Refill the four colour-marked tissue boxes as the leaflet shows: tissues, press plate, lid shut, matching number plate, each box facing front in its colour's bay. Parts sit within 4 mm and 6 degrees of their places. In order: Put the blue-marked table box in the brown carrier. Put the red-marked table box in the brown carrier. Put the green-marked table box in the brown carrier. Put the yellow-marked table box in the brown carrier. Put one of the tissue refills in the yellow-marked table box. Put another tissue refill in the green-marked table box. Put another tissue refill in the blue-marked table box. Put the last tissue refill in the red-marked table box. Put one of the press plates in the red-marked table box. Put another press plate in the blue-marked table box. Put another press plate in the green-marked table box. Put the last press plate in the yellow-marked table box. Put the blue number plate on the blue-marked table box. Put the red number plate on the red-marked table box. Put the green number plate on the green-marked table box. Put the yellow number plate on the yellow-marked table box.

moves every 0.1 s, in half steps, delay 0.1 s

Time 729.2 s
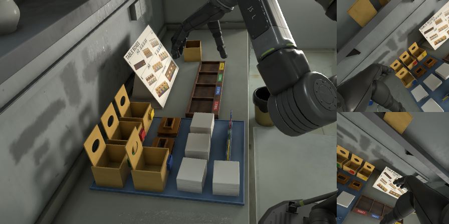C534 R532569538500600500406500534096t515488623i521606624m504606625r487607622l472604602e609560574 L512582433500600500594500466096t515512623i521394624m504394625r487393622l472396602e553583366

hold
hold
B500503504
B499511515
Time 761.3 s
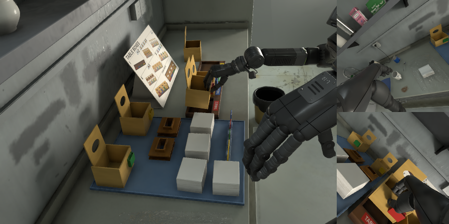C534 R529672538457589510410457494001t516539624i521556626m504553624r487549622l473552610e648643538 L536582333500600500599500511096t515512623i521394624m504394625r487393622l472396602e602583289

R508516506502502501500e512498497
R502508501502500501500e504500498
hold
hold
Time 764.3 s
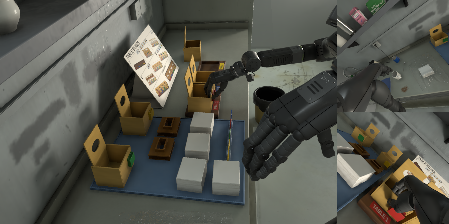C534 R529681540466594503406466496001t516539624i521556626m504553624r487549621l473552610e646638542 L536582333500600500599500511096t515512623i521394624m504394625r487393622l472396602e602583289

hold
R498502499500500500500t499510496i499492497m500498499r501497499
Rt499503499i500497499m500499500r500499500
Rt500499500i500501500m500501500r500501500l500501500
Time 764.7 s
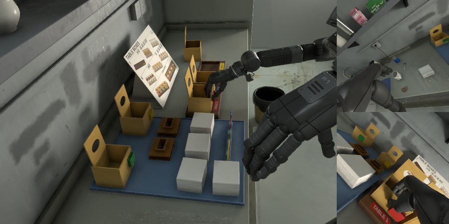C534 R529681540466594503406466496001t515539624i521556626m504553624r487550622l473552610e645638542 L536582333500600500599500511096t515512623i521394624m504394625r487393622l472396602e602583289

Rt500499500i500501500m500501500l500502500
Rt500498500i500502500m500502500r500502499l500503500
Rt500498500i500502500m500503500r500503500l500503500
Rt500494500i500505500m500506500r500507500l501506500
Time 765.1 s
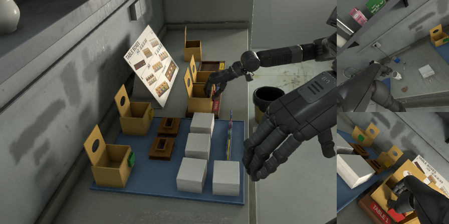C534 R529681540466594503406466496005t515536625i521558626m504555625r487551622l473554610e645638542 L536582333500600500599500511096t515512623i521394624m504394625r487393622l472396602e602583289

Rt500491500i500508499m500510500r500513500l500511500
Rl500508500
Rr500508500l500506500
Rt500499500m500502501l500505500
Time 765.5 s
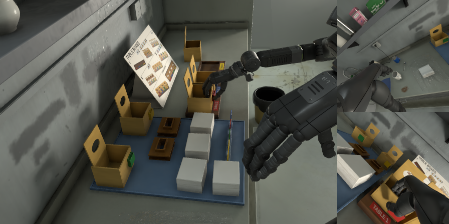C534 R529681540466594503406466496022t515528625i521565625m504564625r487563621l473564610e645638542 L536582333500600500599500511096t515512623i521394624m504394625r487393622l472396602e602583289

hold
hold
hold
R498480499
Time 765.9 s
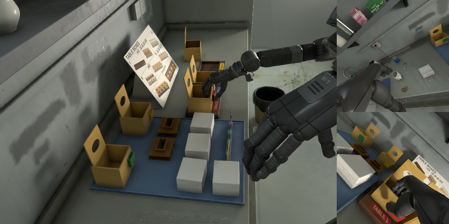C534 R529681540466594503406466496024t515527625i521567625m504566626r487567622l473568610e645638542 L536582333500600500599500511096t515512623i521394624m504394625r487393622l472396602e602583289

R498458499
R493452490
R483456476
R464464454
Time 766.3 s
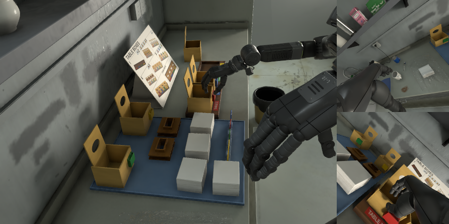C534 R528673539466594503406466496024t515527625i521567625m504566626r487567622l473568610e645636543 L536582333500600500599500511096t515512623i521394624m504394625r487393622l472396602e602583289

R446472434
R434474421500500497500
R430478415
R433482418
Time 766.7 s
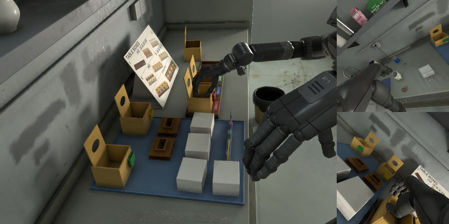C534 R516666524467594503406467496024t515527625i521567625m504566626r487567622l473568610e633636545 L536582333500600500599500511096t515512623i521394624m504394625r487393622l472396602e602583289

R437486423e411496498
R439490424498500499500
R436494422
R430496415498500499500
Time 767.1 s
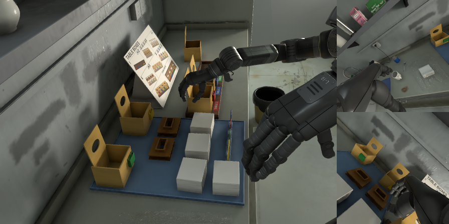C534 R503663507468595503405468497024t515527625i521567625m504566626r487567622l473568610e613637544 L536582333500600500599500511096t515512623i521394624m504394625r487393622l472396602e602583289

R427498416
R426502415500498500500
R427506416500498497500
R427508416
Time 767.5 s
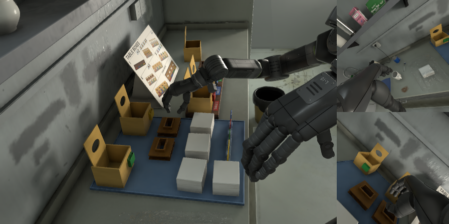C534 R487663489470595502405470496024t515527625i521567625m504566626r487567622l473568610e592648529 L536582333500600500599500511096t515512623i521394624m504394625r487393622l472396602e602583289

R429512417500500500500
R426516418498500499500
R427516420
R426518422498500499500
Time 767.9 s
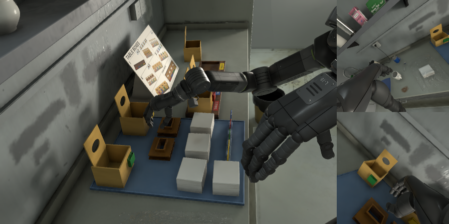C534 R471666470472596502404472496024t515527625i521567625m504566626r487567622l473568610e575651510 L536582333500600500599500511096t515512623i521394624m504394625r487393622l472396602e602583289

R427520423
R427518423501500498500
R427516423500500497500
R436512435e449446419
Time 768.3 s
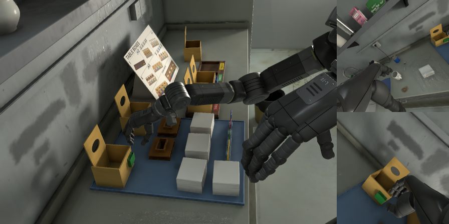C534 R454669452475597502403475496024t515527625i521567625m504566626r487567622l473568610e561646490 L536582332500600500599500511096t515512623i521394624m504394625r487393622l472396602e602583289

R450508449e462448436
R466506468e475462453
R483506483
R493504495
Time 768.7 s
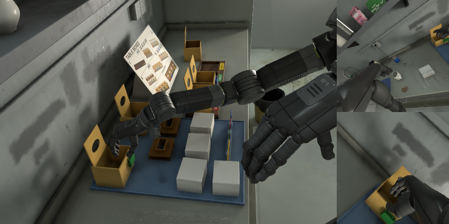C534 R444670442475597502403475496024t515527625i521567625m504566626r487567622l473568610e553636475 L536583332500600500599500511096t515512623i521394624m504394625r487393622l472396602e602583289

hold
hold
hold
hold
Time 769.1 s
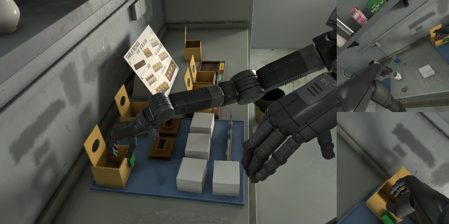C534 R444670441475597502403475496024t515527625i521567625m504566626r487567622l473568610e552634473 L536582332500600500599500511096t515512623i521394624m504394625r487393622l472396602e602583289

hold
R504502505
hold
hold
hold
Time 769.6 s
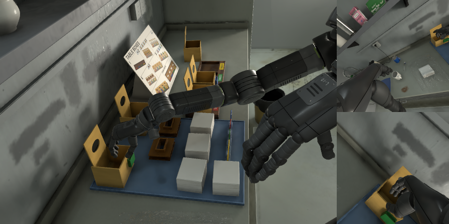C534 R444671442475597502403475496024t515527625i521567625m504566626r487567622l473568610e552635474 L536582332500600500599500511096t515512623i521394624m504394625r487393622l472396602e602583289

R505520503
R505538506498500499500
R505546506
R504542505
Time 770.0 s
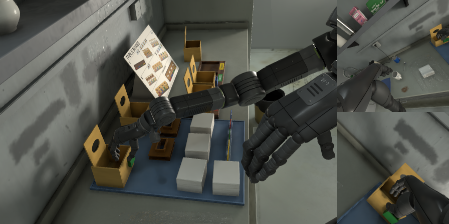C534 R444676442475597501403475496024t515527625i521567625m504566626r487567622l473568610e553636474 L536582332500600500599500511096t515512623i521394624m504394625r487393622l472396602e602583289

R503534502
R502520501
hold
R502504501
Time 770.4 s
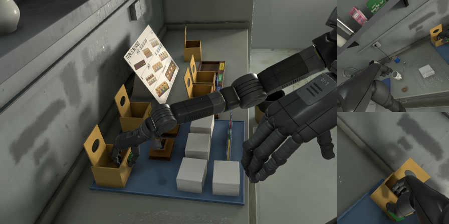C534 R445682443475597501403475496024t515527625i521567625m504566626r487567622l473568610e554638472 L536582332500600500599500511096t515512623i521394624m504394625r487393622l472396602e602583289

Rt500504500i500498500m500497500r500497500l499497499
Rt500506500i500496500m500494500r500495500l499495499
Rt500506500r500495500l500495500
Rt500505500i500496501m500494500r500495500l500495500
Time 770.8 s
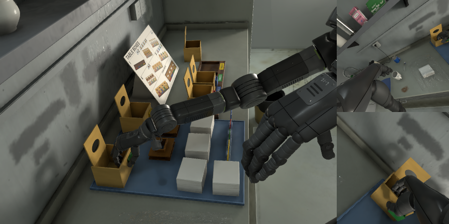C534 R445682442475597501403475496017t515532625i521564625m504562626r487563622l472565609e554638472 L536582332500600500599500511096t515512623i521394624m504394625r487393622l472396602e602583289

Rt500505500i500496501m500494500r500495500l500495500
Rt499505500i500494500m500494500r500495500l500495500
Rt499505500i500492500m500494500r500495500l500495500
Rt500501500i500493500m500495500r500495500l500495500
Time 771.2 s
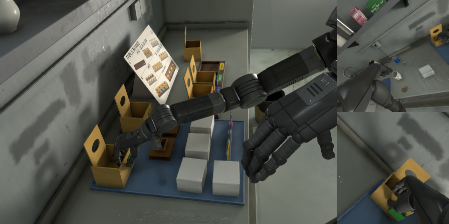C534 R445682442475597501403475496005t515537625i521558626m504555626r487557622l472558609e554638472 L536582332500600500599500511096t515512623i521394624m504394625r487393622l472396602e602583289

R502498504t500504499i500497499m500499499r500493500l500494500
R503488502t501510496i499495497m500499498
R502476501t502517494i499493496m500498498
R502476501t502517493i499492496m500496498r501497499
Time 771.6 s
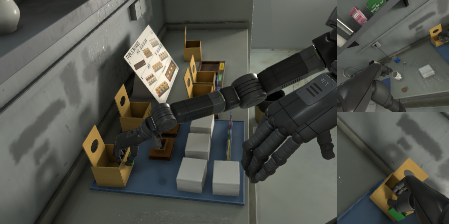C534 R445680443475597501403475496002t515539624i521556626m504554625r487551622l472552609e554638473 L536583332500600500599500511096t515512623i521394624m504394625r487393622l472396602e602583289

R502482501t501515494i499490496
R502490501
Rt500514495r501497498
hold
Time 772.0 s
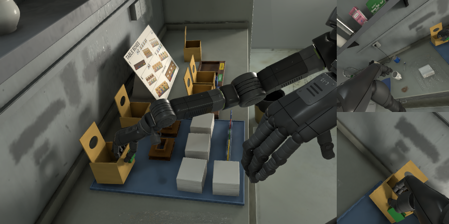C534 R445677443475597501403475496000t516540624i520557626m504553625r487550622l472552609e553637473 L536582332500600500599500511096t515512623i521394624m504394625r487393622l472396602e602583289

hold
hold
R502500497 B500498500
R501500491 B499495501
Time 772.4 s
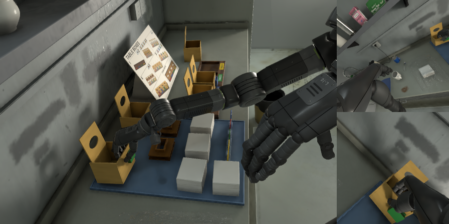C534 R445677443475597501403475496000t516540624i520557626m504553625r488550622l472552609e553637473 L536582332500600500599500511096t515512623i521394624m504394625r487393622l472396602e602583289

R500500490 B498493501
R501500491502502501500 B498491501
R502500487 B498489502
R500500480 B498488502
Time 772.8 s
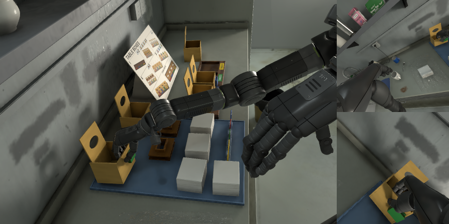C534 R445677443475597502403475497000t516540624i520557626m504553625r488550622l472552609e553636474 L537582335500600500599500511096t515512623i521394624m504394625r487393622l472396602e603583292

R500500480 B497487502
R501498478 B497485502
R499498477500502500500 B497485503
R498500479 B497485503
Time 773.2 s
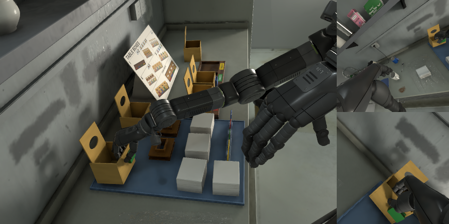C534 R445677442475597502403475496000t516540624i520557626m504553625r488550622l472552609e553635475 L538583341500600500599500512096t515512623i521394624m504394625r487393622l472396602e604583298

R499500477 B497485502
R501498478t499514495r500498499 B497486502
R501500481 B497487502
R501500481499502502500 B498488502
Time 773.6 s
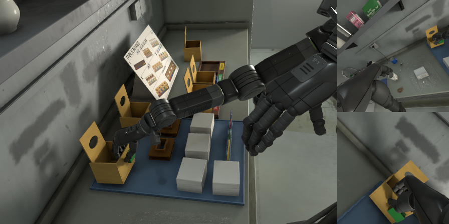C534 R445677442476597502403476496001t516540624i520557626m504553625r488550622l472552609e552631475 L539582347500600500599500512096t515512623i521394624m504394625r487393622l472396602e606583304

R500498486 B498490501
R501500488 B498492501
R502500494 B499495501
R502500494 B499497501
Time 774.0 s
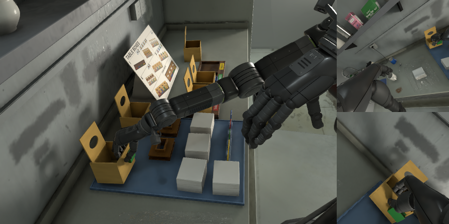C534 R445677443475597501403475497001t515540624i520557626m504553625r487550622l472552609e552629476 L539582351500600500599500513096t515512623i521394624m504394625r487393622l472396602e607583308

hold
hold
hold
R502500504
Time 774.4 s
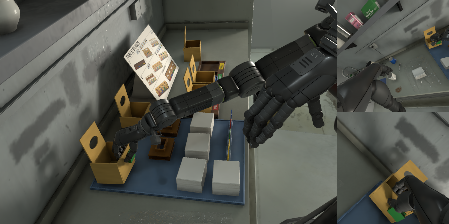C534 R445677442475597501403475497001t515540624i520557626m504553625r487550622l472552609e552629476 L540582351500600500599500513096t515512623i521394624m504394625r487393622l472396602e607583309

hold
hold
hold
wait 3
R511484515t498514495
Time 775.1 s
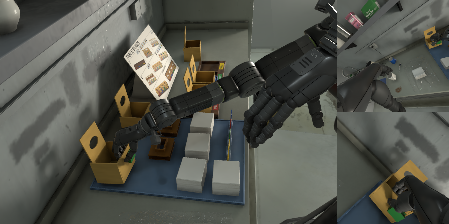C534 R445677442475597501403475497001t515540624i520557626m504553625r487550622l472552609e552629476 L540583351500600500599500513096t515512623i521394624m504394625r487393622l472396602e607583309

R522468531
R534456552
R544448566
R548444577502500501500
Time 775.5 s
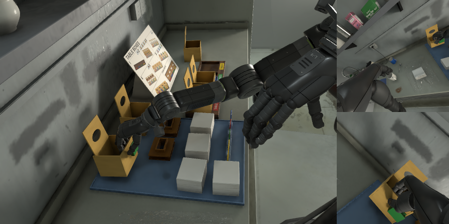C534 R449671448475597501403475497001t515540624i520557626m504553625r487550622l472552609e554636487 L540583351500600500599500513096t515512623i521394624m504394625r487393622l472396602e607583309

R551444583
R551446586502500501500
R549450589500498503500
R547452593
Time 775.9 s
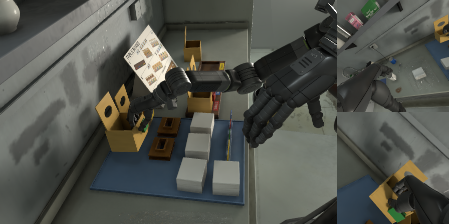C534 R459659465474596502404474497001t515540624i520557626m504553625r487550622l472552609e559643506 L540582351500600500599500513096t515512623i521394624m504394625r487393622l472396602e607583309

R546454594502500501500e527494583
R546456597e529488583
R546460597502500501500
R545462599503500502500
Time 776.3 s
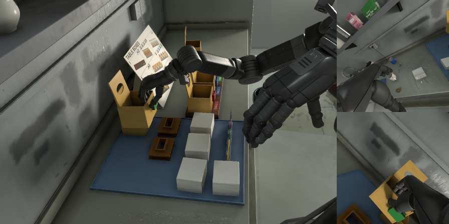C534 R468649485472596503404472496001t515540624i520557626m504553625r487550622l472552609e565643524 L540582351500600500599500513096t515512623i521394624m504394625r487393622l472396602e607583309

R543464597
R542464599502500501500
R541468601500498503500
R541470601502498504500
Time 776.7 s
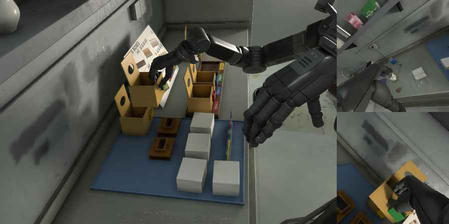C534 R477641506471595504404471495001t515540624i520557626m504553625r487550622l472552609e574641540 L540582351500600500599500513096t515512623i521394624m504394625r487393622l472396602e607583309

R539472600
R538474601503500502500
R538476601
R540480602502500504500
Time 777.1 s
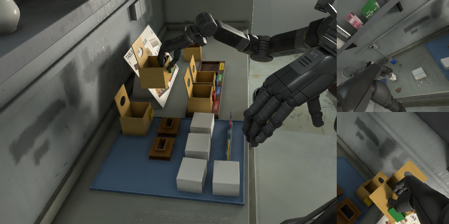C534 R485634529468595505405469494001t515540624i520557626m504553625r487550622l472552609e586635554 L540582351500600500599500513096t515512623i521394624m504394625r487393622l472396602e607583309

R541482601
R541484601503500502500
R540484602503500502500
R539486600502500504500
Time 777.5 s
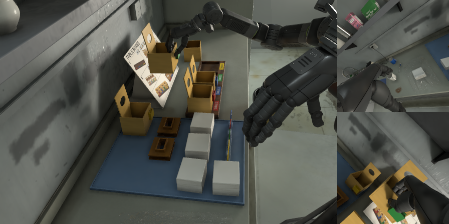C534 R493630552466594507406467493001t515540624i520557626m504553625r487550622l472552609e600628564 L540582351500600500599500513096t515512623i521394624m504394625r487393622l472396602e607583309

R542488599502500504500
R544492600505500503500
R547494600505500503500
R550498595504500505500
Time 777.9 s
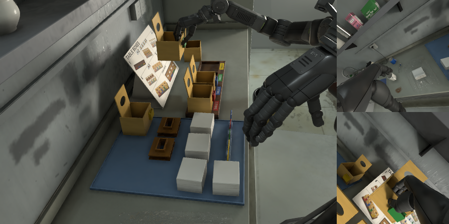C534 R501628574464593508407464492001t515540624i520557626m504553625r487550622l472552609e610627568 L540582351500600500599500513096t515512623i521394624m504394625r487393622l472396602e607583309

R555502591
R563508587505500503500
R569514579505500503500
R578528566504500505500
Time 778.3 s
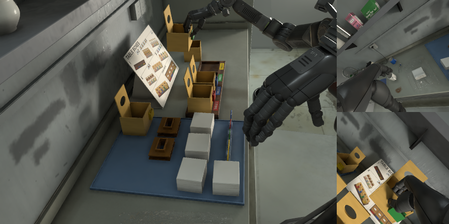C534 R513628595460591510408461491001t515540624i520557626m504553625r487550622l472552609e614632566 L540582351500600500599500513096t515512623i521394624m504394625r487393622l472396602e607583309

R584542548505500506500
R582560527505500503500
R576574508503500502500
R561590494503500502500
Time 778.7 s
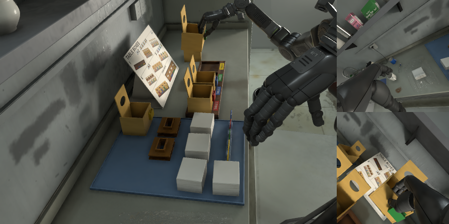C534 R530636607456589512410457490001t515540624i520557626m504553625r487550622l472552609e621643562 L540582351500600500599500513096t515512623i521394624m504394625r487393622l472396602e607583309

R545600488
R531606488502500501500
R520606490
R511590491
